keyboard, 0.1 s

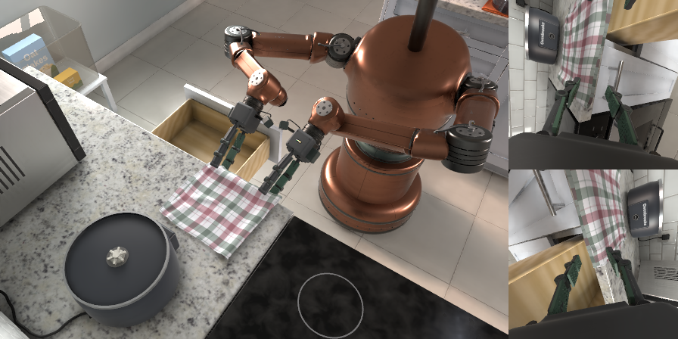R -107 908 726, -48 52 -70, -30 -85 -43, 60. L 36 907 629, -61 52 -60, 36 85 37, 60. Camera 1817, -1 79 61, 100 1 0

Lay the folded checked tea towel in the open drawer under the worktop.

R> a2 r1 s1 k3 j1 L> a2 s2 k2 j3
